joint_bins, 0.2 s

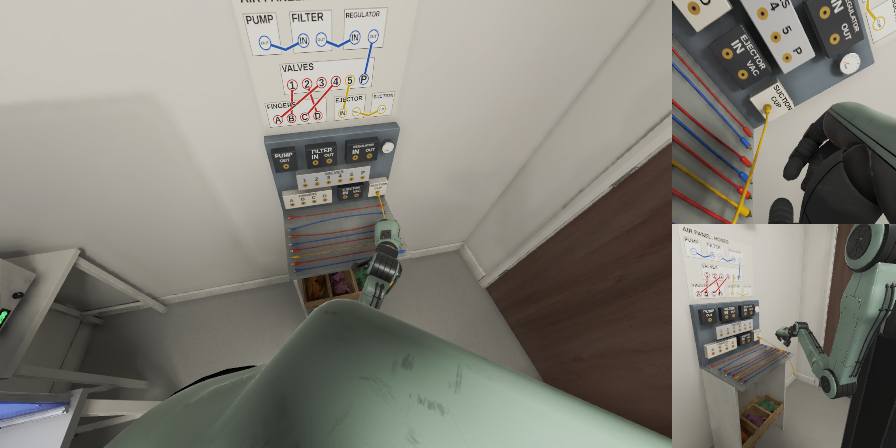R joints 92 3 111 7 -51 -33, 85 -593 912, -21 -49 -85, 40 -83 38, 11, tips 22 35 128, 23 77 131, 8 53 89, -14 49 79. Torso joints 652. Base. Head -65 52. Camera 61 -68 1625, 26 -56 -79, -91 -42 0

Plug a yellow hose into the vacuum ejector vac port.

139 116 136 156 127 67 25 128 128 128 128 128 128 128 128 128 128 128 128 128 128 128 128 128 128
